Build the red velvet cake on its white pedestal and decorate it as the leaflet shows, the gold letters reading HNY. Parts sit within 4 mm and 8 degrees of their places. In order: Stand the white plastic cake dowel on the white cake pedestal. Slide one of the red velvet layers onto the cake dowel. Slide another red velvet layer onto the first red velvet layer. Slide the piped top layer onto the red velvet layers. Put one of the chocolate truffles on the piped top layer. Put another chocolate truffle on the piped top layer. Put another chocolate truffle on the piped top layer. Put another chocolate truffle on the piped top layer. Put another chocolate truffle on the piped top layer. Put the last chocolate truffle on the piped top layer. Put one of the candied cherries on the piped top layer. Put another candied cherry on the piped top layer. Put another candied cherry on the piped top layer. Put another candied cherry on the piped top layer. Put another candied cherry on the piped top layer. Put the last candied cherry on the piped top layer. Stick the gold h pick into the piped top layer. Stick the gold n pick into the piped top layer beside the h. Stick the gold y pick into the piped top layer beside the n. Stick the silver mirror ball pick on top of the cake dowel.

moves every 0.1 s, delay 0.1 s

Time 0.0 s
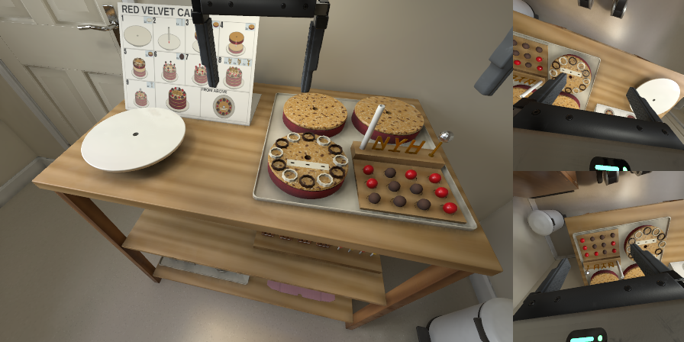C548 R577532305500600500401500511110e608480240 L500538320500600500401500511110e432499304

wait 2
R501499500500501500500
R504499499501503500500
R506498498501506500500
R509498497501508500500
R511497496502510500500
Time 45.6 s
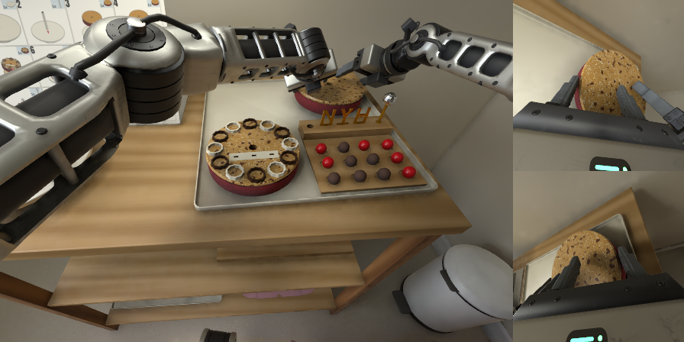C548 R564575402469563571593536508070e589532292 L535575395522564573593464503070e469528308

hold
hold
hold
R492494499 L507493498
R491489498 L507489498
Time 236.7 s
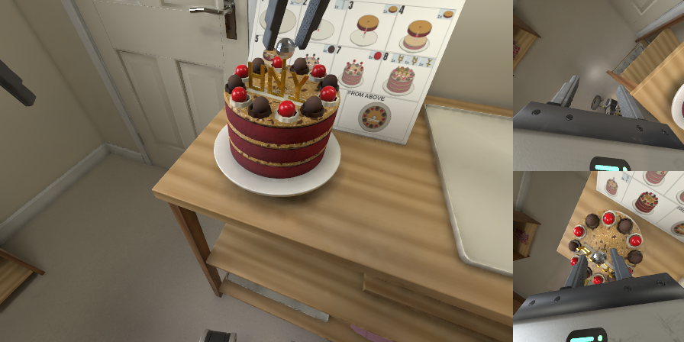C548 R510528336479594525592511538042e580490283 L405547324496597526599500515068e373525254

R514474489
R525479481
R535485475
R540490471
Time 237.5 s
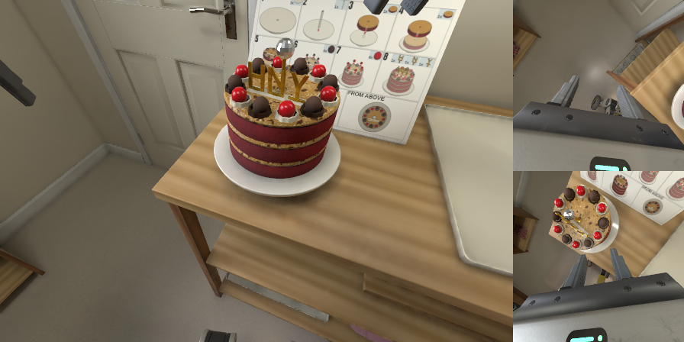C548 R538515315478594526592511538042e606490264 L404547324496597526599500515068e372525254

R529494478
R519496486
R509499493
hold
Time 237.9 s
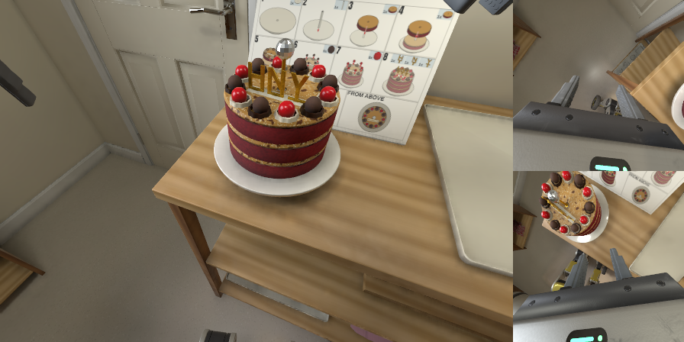C548 R548513308478594525592511538042e612493257 L404547324496597526599500515068e372525254

R500500500
hold
hold
hold
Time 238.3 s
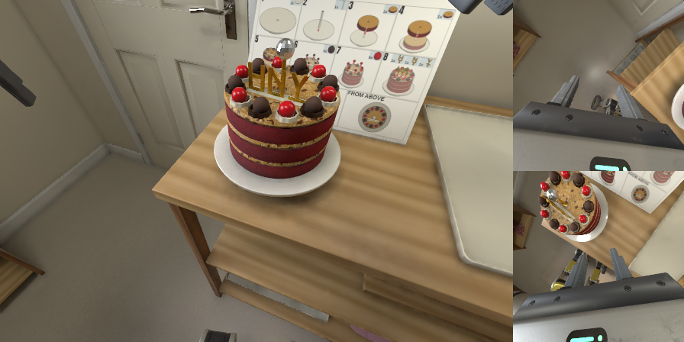C548 R548513308479594525592511538042e612493257 L404547324496597526599500515068e372525254

hold
hold
hold
hold
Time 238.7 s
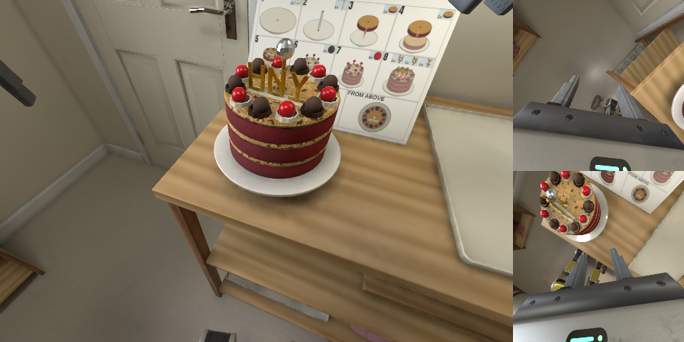C548 R548513308479594525592511538042e612493257 L405547324496597526599500515068e372525254

done
